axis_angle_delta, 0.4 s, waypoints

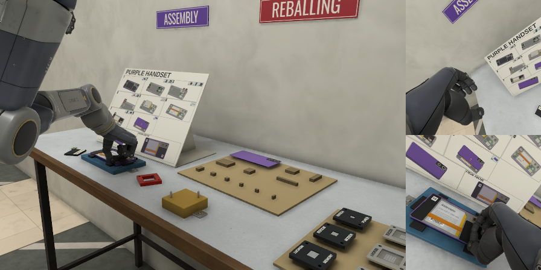R 380 -55 15, 8 17 -98, 93 -36 1, 0, tips 17 40 104, 20 50 105, 6 44 65, -10 41 58, -22 40 53. L 510 256 397, 0 0 -100, -96 26 0, 38, tips 15 -21 125, 21 -74 125, 4 -73 125, -13 -73 121, -28 -76 109. Base. Camera -350 -633 335, 89 38 -25, 40 -92 1

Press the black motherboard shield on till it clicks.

right position: 0.0 0.0 1.0; rotation: 0.23 0.96 -0.15 0.8; thumb: 0.2 0.5 -0.2; index: 0.1 -0.2 -0.2; middle: 0.0 0.0 0.2; ring: 0.0 0.0 0.3; little: 0.0 0.0 0.2
left position: 0.4 0.0 -0.2; rotation: 0.26 0.96 0.00 0.2; gripper: 3.8; thumb: 0.0 0.0 0.0; index: 0.0 0.0 0.0; middle: 0.1 0.1 0.0; ring: 0.0 0.0 0.0; little: 0.0 0.0 0.0
base: 0.0 0.0 0.0
